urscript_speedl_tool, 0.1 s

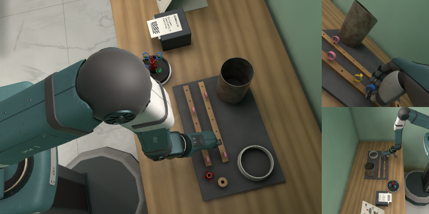R 62 893 210, 11 99 2, 97 -11 20, 22, tips 15 28 124, 24 65 126, 7 65 125. Base. Camera 945, -8 93 36, 100 8 0

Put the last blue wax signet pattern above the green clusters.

speedl(in_tool([0.000, 0.004, 0.007, 0.00, 0.00, 0.00]), a=5)
rq_move(197)
set_thumb([0.000, 0.000, 0.000])
set_index([0.000, 0.000, 0.000])
set_middle([0.000, 0.000, 0.000])
set_base([0.000, 0.000, 0.00])
